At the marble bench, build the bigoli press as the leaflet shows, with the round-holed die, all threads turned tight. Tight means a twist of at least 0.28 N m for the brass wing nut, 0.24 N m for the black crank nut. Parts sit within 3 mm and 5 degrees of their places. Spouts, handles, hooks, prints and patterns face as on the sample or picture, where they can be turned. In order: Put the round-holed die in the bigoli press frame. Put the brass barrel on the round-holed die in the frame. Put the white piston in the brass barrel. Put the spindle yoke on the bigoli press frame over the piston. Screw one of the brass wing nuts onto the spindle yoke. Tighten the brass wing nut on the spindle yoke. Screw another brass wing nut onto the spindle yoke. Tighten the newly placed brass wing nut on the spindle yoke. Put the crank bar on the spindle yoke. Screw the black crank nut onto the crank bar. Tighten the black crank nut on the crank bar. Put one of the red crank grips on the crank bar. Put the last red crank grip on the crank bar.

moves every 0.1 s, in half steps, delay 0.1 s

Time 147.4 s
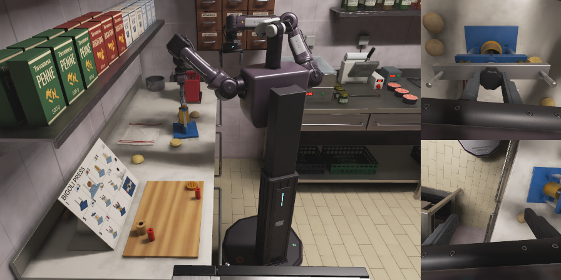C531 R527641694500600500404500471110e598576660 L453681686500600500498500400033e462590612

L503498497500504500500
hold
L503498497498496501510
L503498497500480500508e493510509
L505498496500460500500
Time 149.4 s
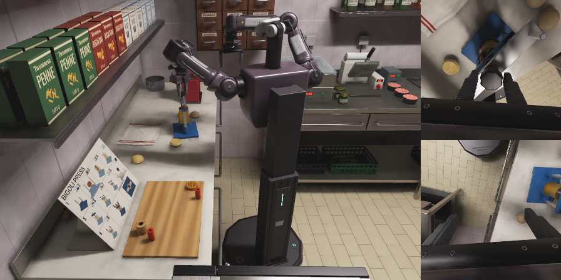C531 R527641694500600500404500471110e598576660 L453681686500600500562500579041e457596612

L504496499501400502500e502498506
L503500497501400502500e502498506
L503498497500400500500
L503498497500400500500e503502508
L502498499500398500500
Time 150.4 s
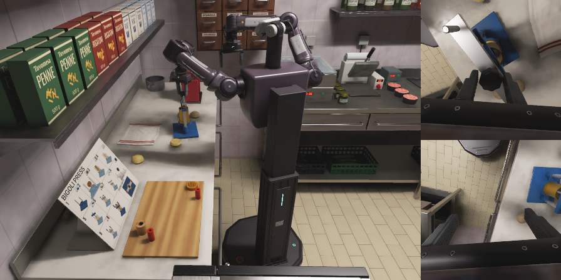C531 R527641694500600500404500471110e598576660 L453681686500600500414500550039e457596612

L504498499500590500500
L503498497500600500500
L503498497500602500500
L503498497500602500500e505498507
L503498497500602500500e500506506
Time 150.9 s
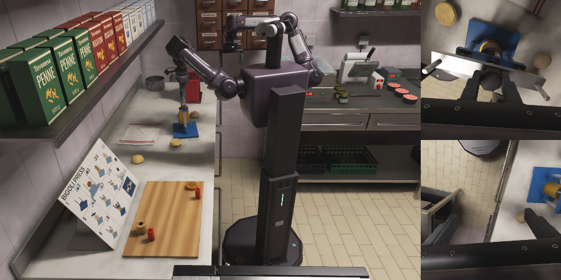C531 R527641695500600500404500471110e598576661 L453681686500600500476500597033e461591612

L503498497500602500500e499506509
L503498497500602500500e502502510
L503498497498600501500e499502509
L503498497498600501500e502500510
L503498497498602501500e501502508
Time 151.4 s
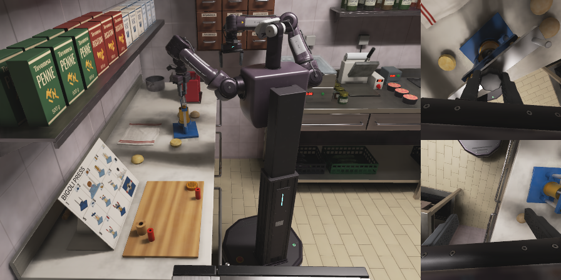C531 R527641694500600500404500471110e598576660 L453681686500600500566500575033e460592612

L503498497498602501500
L503498497500602500500e501502508
L503498497500602500500e498504507
L503498497500602500500e499504509
L503498497500602500500
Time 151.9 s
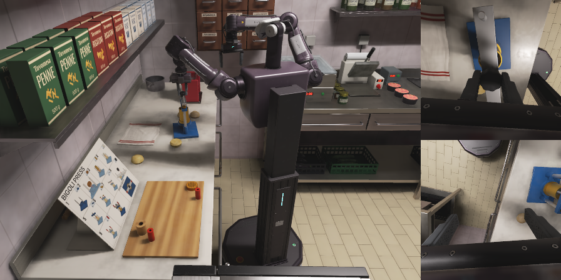C531 R527641695500600500404500471110e598576660 L453681686500600500599500487033e460592612

L503498497500600500500e503502508
L503498497500600500500e501502508
L501498497500602500500e498504507
L501498497500602500500
L501498497500602500500e512490508
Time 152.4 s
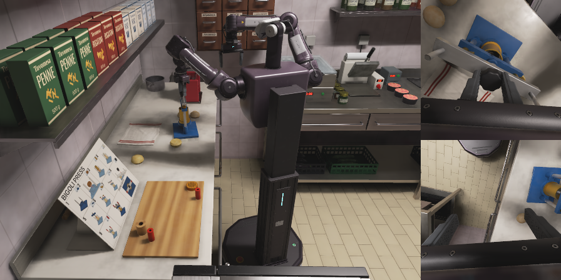C531 R527641694500600500404500471110e598576660 L453681686500600500546500411033e460592612

L501498497500596500500
L501496497500558500500
L501496497501520502500
hold
hold
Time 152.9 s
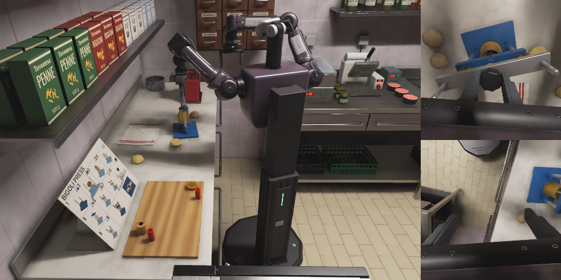C531 R527641695500600500404500471110e597576660 L453681686500600500483500401033e463589613

L501496497501480502510
L501496497500456500508
L501496497500430500500
L501498497501410502500e483522506
L504498499501402502500
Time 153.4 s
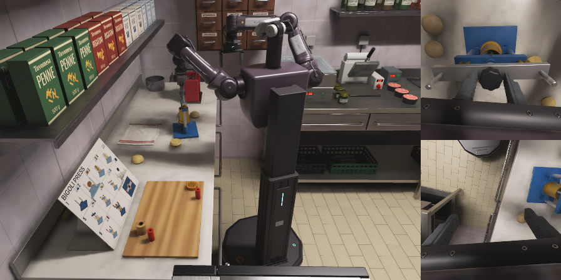C531 R527641694500600500404500471110e598576660 L453681686500600500513500401043e462590612

L504498499500400500500
L504498499500400500500
L504498499500400500500
L504498499500400500500
L503498497500400500500e498506507
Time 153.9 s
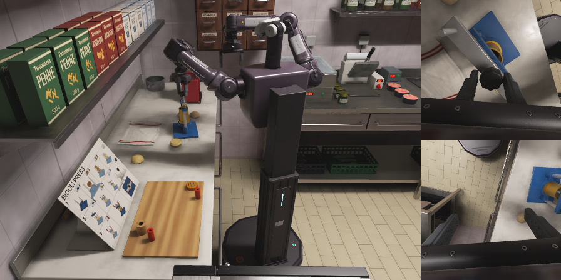C531 R527641695500600500404500471110e598576660 L453681686500600500588500453041e458595612

L503498497501400502500
L504498499501400502500e503498508
L504498499500400500500
L504498499500400500500e503500508
L503500497500398500500
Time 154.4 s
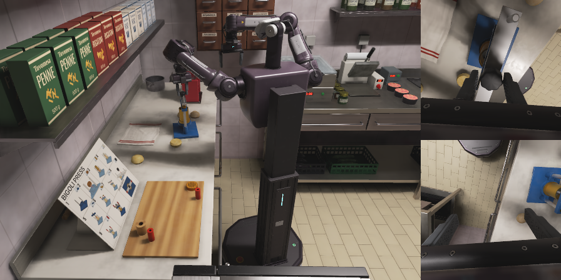C531 R527641694500600500404500471110e598576660 L453681686500600500589500545041e457596612

L504498499501400502500e500502506
L503498497500400500500e505496507
L503496497500400500500
L504498499500400500500e503498508
L502498499500400500500
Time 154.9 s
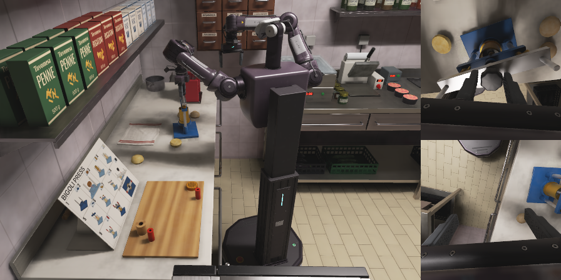C531 R527641694500600500404500471110e598576660 L453681686500600500515500599041e457596612

L502498499501400502500e503498508
L503500497501400502500
L503498497500398500500
L503498497500410500460e507496508
L504498499500462500500
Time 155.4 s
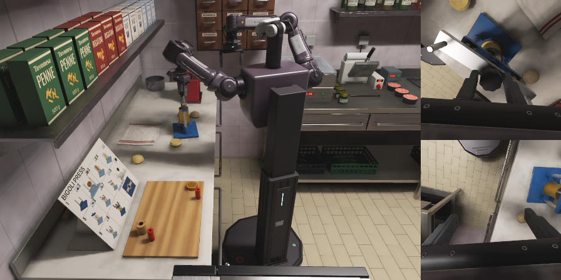C531 R527641694500600500404500471110e598576661 L453681686500600500428500569041e456597612

L504496499500520500500
L504496499500564500500
L504496499500590500500
L504496499500598500500
L504496499500600500500e509492507
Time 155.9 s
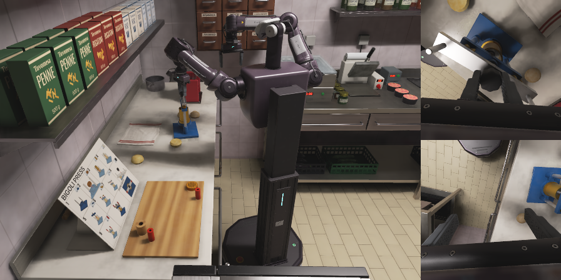C531 R527641694500600500404500471110e598576660 L453681686500600500446500584033e459593612

L504496499500602500500
L503496497500600500500e498502507
L503496497500600500500
L503496497500600500500e501500508
L505496496500600500500e501502508
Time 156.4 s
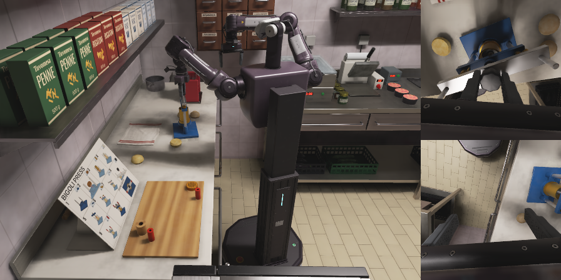C531 R527641695500600500404500471110e598576660 L453682686500600500537500593033e461591612

L505496496500600500500e501504508
L503496497500600500500e503502508
L503496497500600500500e501502508
L502496495500600500500e501502508
L502496495500600500500e499502509
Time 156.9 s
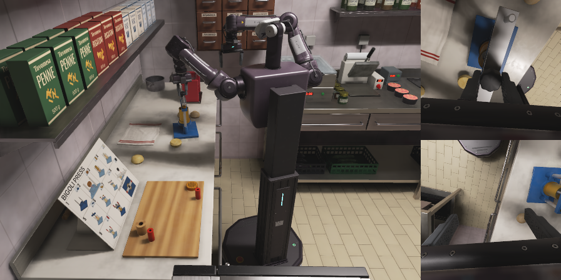C531 R527641695500600500404500471110e598576660 L453682686500600500597500523033e460592612

L502496495500600500500e501502508
L502496495500600500500e506498511
L502496495500600500500e503500509
L502496495500600500500e503500509
L500496496500602500500e502502510
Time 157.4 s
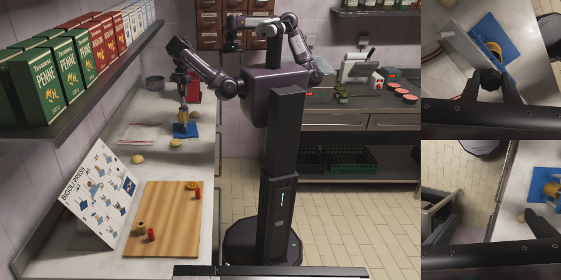C531 R527641695500600500404500471110e598576660 L453682686500600500575500434033e460592612

L500496496500602500500
L500496496500600500500e513488512
L501496497499592503500
L501496497499558503500
hold
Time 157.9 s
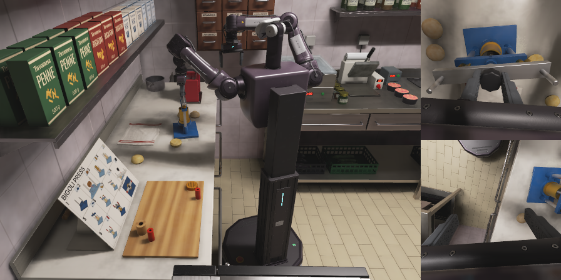C531 R527641694500600500404500471110e598576660 L453682686500600500492500400033e462589613

hold
hold
L501496497500480500510
L501496497500456500508
L501496497501428502500
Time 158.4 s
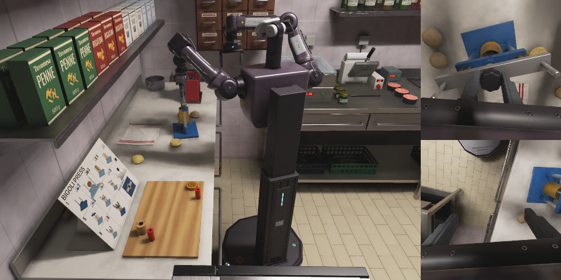C531 R527641694500600500404500471110e598576660 L453682686500600500488500401033e463589613

L501496497501404502500
L501496497500392500500e481524507
L503498497500390500500
L503500497500392500500
L504500499500392500500
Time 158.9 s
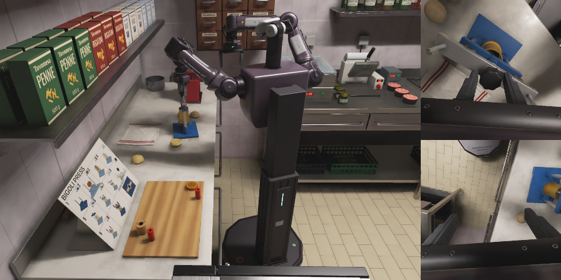C531 R527641694500600500404500471110e598576660 L453681686500600500568500427041e459594612

L504498499500392500500
L504498499500392500500e499506509
L504498499500390500500e505498509
L504496499501390502500
L503498497501392502500e498504507
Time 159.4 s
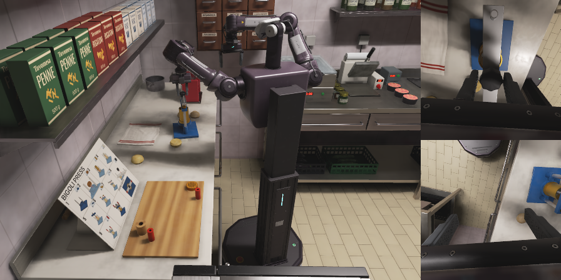C531 R527641694500600500404500471110e598576660 L453682686500600500598500522041e457596612

L503500497500392500500e503498508
L503498497500392500500
L504498499500392500500e505496507
L502498499500392500500
L504496499500392500500e503498508
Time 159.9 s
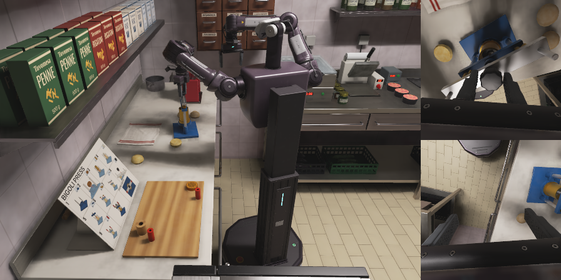C531 R527641694500600500404500471110e598576660 L453682686500600500532500595041e457596612

L503498497500392500500
L503498497501392502500e502500506
L503500497500390500500
L504498499500390500500e501502508
L502498499500392500500e505496509
